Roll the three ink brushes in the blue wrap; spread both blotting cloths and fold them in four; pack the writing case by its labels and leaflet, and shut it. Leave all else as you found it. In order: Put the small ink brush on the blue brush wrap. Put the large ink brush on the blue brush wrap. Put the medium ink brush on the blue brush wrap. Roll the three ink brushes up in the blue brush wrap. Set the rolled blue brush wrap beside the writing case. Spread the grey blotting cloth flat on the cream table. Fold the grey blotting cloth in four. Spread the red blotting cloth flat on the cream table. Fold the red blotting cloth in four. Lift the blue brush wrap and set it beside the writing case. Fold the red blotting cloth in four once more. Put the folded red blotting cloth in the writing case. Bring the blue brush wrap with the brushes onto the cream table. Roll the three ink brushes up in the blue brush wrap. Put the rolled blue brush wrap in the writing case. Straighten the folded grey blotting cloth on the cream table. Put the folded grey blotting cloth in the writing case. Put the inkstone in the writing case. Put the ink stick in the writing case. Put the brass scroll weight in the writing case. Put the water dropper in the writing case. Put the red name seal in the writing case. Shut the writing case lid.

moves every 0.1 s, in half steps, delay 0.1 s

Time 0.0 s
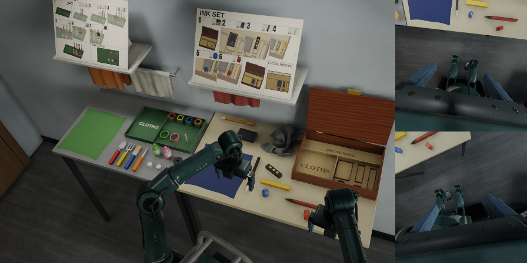C548 R553786380500600501584501446110e554762312 L486788439500600500585500447110e420757413

hold
E510510
E532534
E558561
E573577
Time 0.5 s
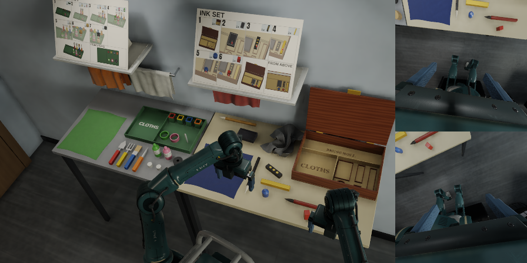C548 R553786380500600501584501446110e554762312 L486788439500600500585500447110e420757413

E567571
E544547
hold
hold
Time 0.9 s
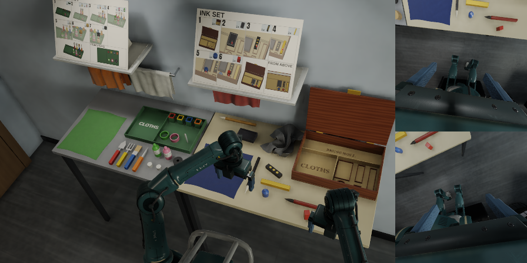C548 R553786380500600501584501446110e554762312 L486788439500600500585500447110e420757413

hold
hold
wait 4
R500502500e503494497 L500502500e496492501
Re504490494 Le494486502
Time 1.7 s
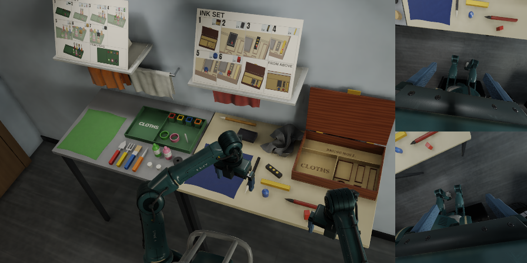C548 R553786380500600501584501446110e554762312 L486788439500600500585500447110e419757413

Re508486493 Le491482503
Re508484493 Le491480505
Re510480492 Le491474505
Re509478490 Le489472506
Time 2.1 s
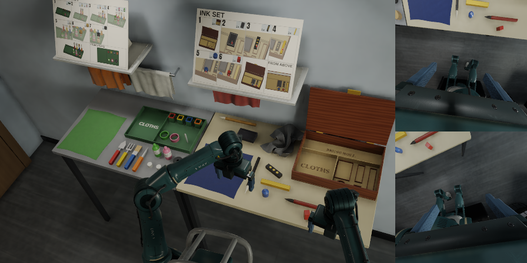C548 R553786380500600501584501446110e556759310 L486788439500600500585500448110e418753414

Re512474491 Le489468506
Re514472491 Le489466506
Re514470491 Le489462506
Re514470491 Le490462508
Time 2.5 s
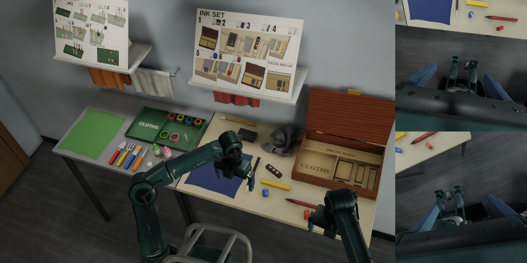C548 R553786380500600501584501446110e558753308 L486788439500600500585500447110e416745415

Re514468491 Le493462509
Re512468491 Le493462509
Re512468493 Le495462508
R502500499e512468493 Le495462508
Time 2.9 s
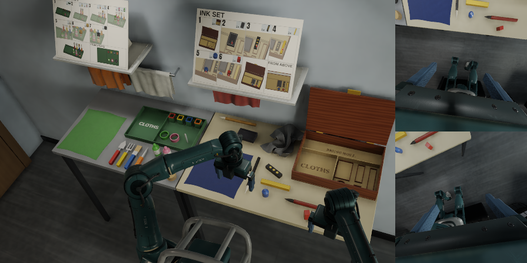C548 R553786380500600501584501446110e561746307 L486788439500600500585500447110e414737417

Re512468493 Le496462508
Re511468496 Le497462510
Re511468496 Le499462509
Re512468498 Le499462509
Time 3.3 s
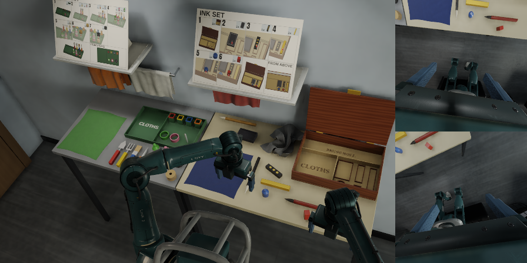C548 R553786380500600501584501446110e563739306 L486788439500600500585500447110e413729419

Re512468498 Le501462508
Re510468498 Le502462510
R499498498e510470498 Le503466508
Re508474499 Le503472508
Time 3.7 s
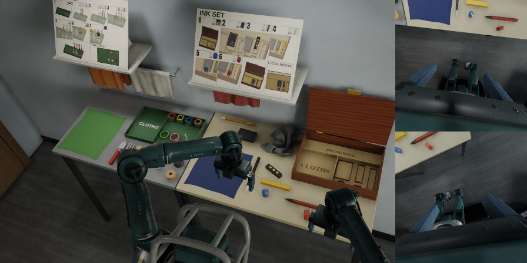C548 R553786380500600501584501446110e565733306 L486788439500600500585500447110e414722421

Re506480500 L500498500e502478506
Re504484501 Le501482504
hold
R500498500e503492501 Le501490502
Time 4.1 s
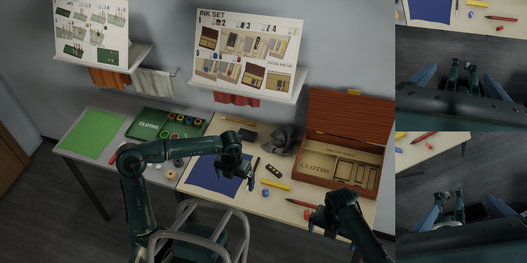C548 R553786380500600501584501446110e566729306 L486788439500600500585500447110e414718422

Re502494499
hold
hold
hold
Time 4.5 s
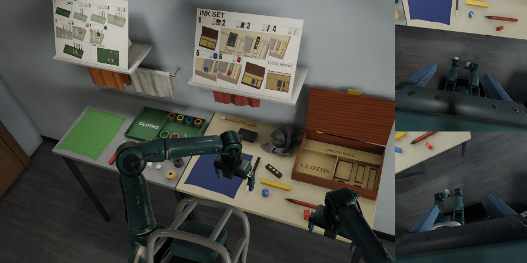C548 R553786380500600501584501446110e567729306 L486788439500600500585500447110e414717422

hold
B505503501
B514508504
B524514506
B534519509
B542523511
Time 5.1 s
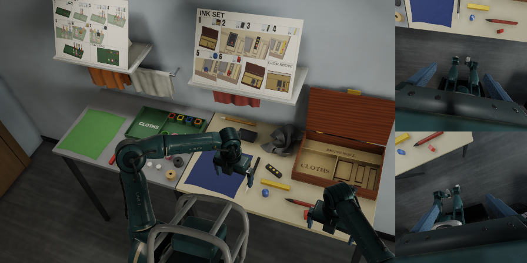C548 R553786389500600501585501447110e567729318 L485788447500600501586500448110e413717431

B549527513
B554531514
B558534515
B560535516
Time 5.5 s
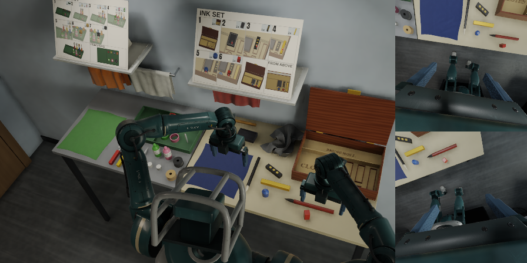C548 R552786416500600501587501451110e569729347 L482788472500600500588500452110e411717455

B560535516
B558534515
B555532514
B550529514
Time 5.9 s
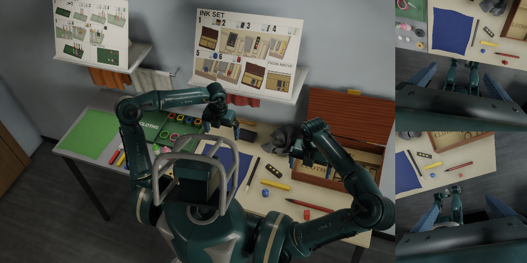C548 R549786450500600501589501455110e569729381 L477788502500600500590500456110e406717481

B544525512
B537520510
B528515507
B518510505
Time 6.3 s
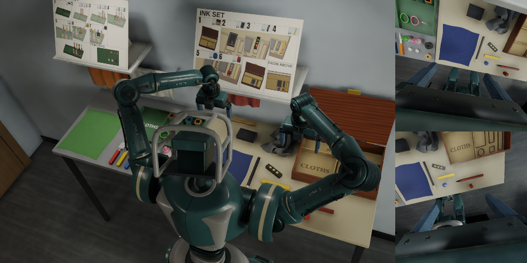C548 R546786473500600500591501458110e569729403 L472788523500600500591500459110e403717498

hold
hold
hold
hold
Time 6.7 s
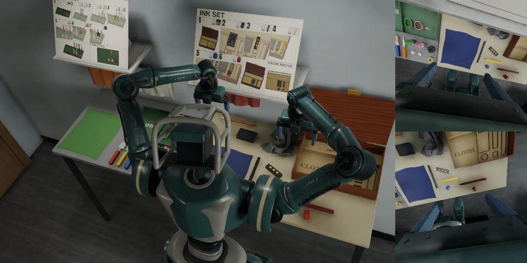C548 R545786477500600501591501458110e569729405 L471788526500600500591500459110e402717499

hold
hold
hold
hold
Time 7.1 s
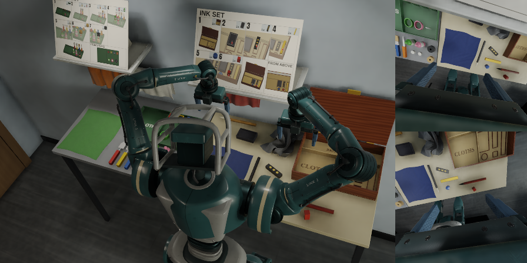C548 R546786477500600501591501458110e569729405 L471788526500600500591500459110e402717499

hold
R504500499
R513502495
R523504493502498498500e500504484
R532504489503498495500e499502476
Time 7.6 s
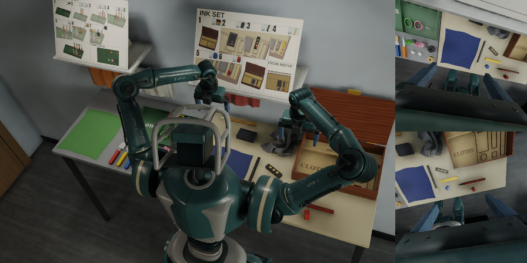C548 R548786476500600501591500459110e569729403 L471788526500600500591500459110e402717499

R540506485503498495500e502506471
R547508480503496495500e505510466
R554512476503494495500e504514462
R559514471503494495500e505518456
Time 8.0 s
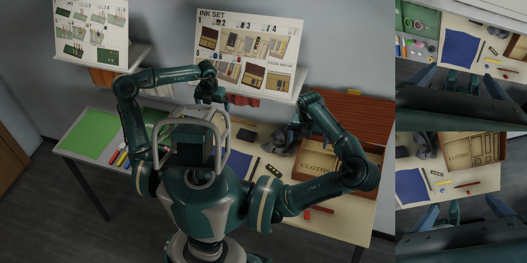C548 R559789471504600504592498462110e570731396 L471788526500600500591500459110e402717499

R562520466501494496500e504522454
R563526462501490496500e506526454
R563532460501488496500e508532451
R558536457502486498500e508538451
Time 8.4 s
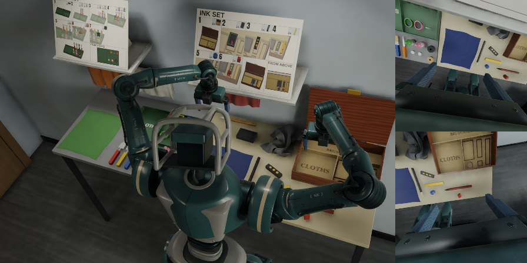C548 R571793464506600505595496468110e571737386 L471788526500600500591500459110e402717499

R554544456500482498500e508542453
R548552457498478498500e509546457
R540560458498476500500e510550463
R531564463498472502500e511554467
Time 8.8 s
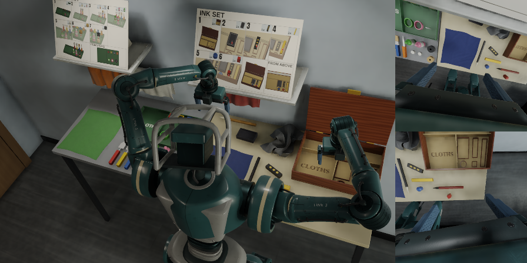C548 R580804455505600506598496482110e573748377 L471788526500600500591500459110e402717499

R522568469497468503500e514556472
R513572475497464503500e515558482
R504574483497460503500e515560486
R496572491498458502500e517562492
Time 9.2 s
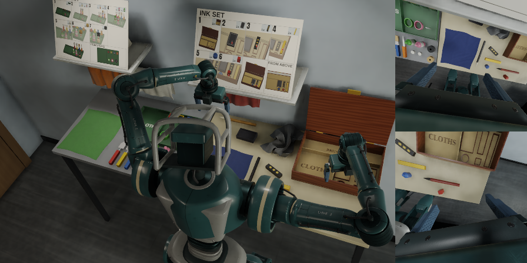C548 R583819450501600505600499508110e576760372 L471788526500600500591500459110e402717499

R489570496498456502500e516558500
R482568502498454502500e517558504
R477564507498452502500e517554513
R474558512498452500500e517544521
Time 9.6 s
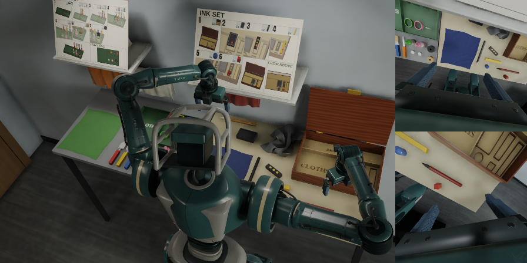C548 R580833450497600504591501541110e580771373 L471788526500600500591500459110e402717499

R472554512498452500500e516540519
R472548514498454500500e517538521
R473540516500456498500e515530523
R474536514500458498500e513524524
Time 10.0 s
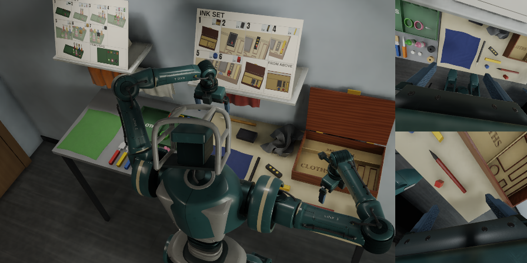C548 R574844453497600502573501569110e583779378 L471788526500600500591500459110e402717499

R476530513500460498500
R480526513500464498500
R482522510499470496500
R486518509499476496500
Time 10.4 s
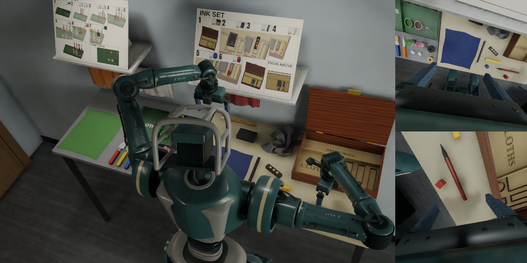C548 R570849456498600501552500585110e585783382 L471788526500600500591500459110e402717499

R489512506500480498500
R491508506500484498500
R495504503500490498500
R498502500
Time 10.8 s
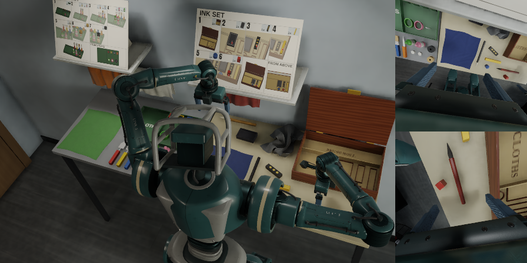C548 R568851457500600500542500591110e586785385 L471788526500600500591500459110e402717499

hold
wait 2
L502500500
L507504496497496497500
L520508489494490491500
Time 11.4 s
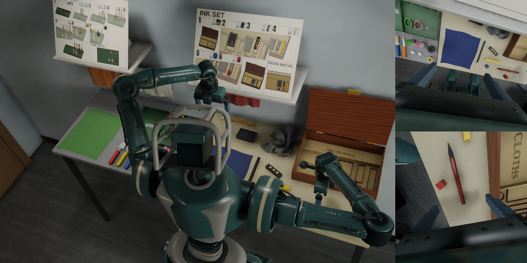C548 R568851457500600500541500591110e586785384 L472788526501600500592499460110e402717500

L533512483488484484500
L546514478481478478500
L560516473476470473500
L573512468468462468500
